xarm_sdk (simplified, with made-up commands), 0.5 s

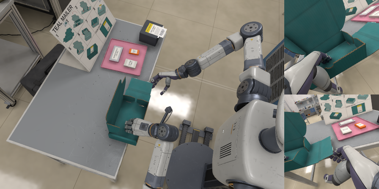R 447 -257 9, 21 74 -64, 93 -36 -11, 52, tips 15 13 124, 21 80 125, 4 80 125, -13 81 122, -28 83 109. L 477 -23 13, 12 -14 -98, -99 0 -13, 92, tips 15 6 124, 21 -100 126, 4 -100 126, -12 -101 122, -28 -99 105. Base. Camera 435 289 994, 7 -44 -89, -95 -30 7
right.set_servo_cartesian([446.9, -257.3, 8.5, -170.3, -49.3, 61.3])
right.set_gripper_position(464)
right.move_thumb(14.6, 12.8, 124.3)
right.move_index(20.6, 80.4, 125.4)
right.move_middle(4.1, 80.0, 124.8)
right.move_ring(-12.6, 81.1, 121.7)
right.move_little(-27.8, 83.3, 109.1)
left.set_servo_cartesian([477.1, -22.9, 12.6, -172.7, -8.0, -91.3])
left.set_gripper_position(811)
left.move_thumb(15.1, 6.4, 124.0)
left.move_index(21.1, -100.4, 125.8)
left.move_middle(3.8, -100.1, 125.7)
left.move_ring(-12.1, -100.8, 121.9)
left.move_little(-27.7, -98.8, 105.2)
base.move(0.0, 0.0, 0.0)

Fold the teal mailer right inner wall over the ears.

right.set_servo_cartesian([454.2, -249.7, 49.6, -175.6, -47.2, 80.7])
right.set_gripper_position(459)
right.move_thumb(14.5, 12.8, 124.3)
right.move_index(20.8, 80.4, 125.4)
right.move_middle(4.1, 80.1, 124.8)
right.move_ring(-12.6, 80.9, 121.7)
right.move_little(-27.7, 83.1, 109.1)
left.set_servo_cartesian([478.0, -21.9, -1.1, -175.9, -8.1, -91.0])
left.set_gripper_position(827)
left.move_thumb(15.1, 6.5, 124.0)
left.move_middle(3.9, -103.3, 126.7)
left.move_ring(-12.1, -100.9, 121.9)
left.move_little(-27.9, -100.5, 104.9)
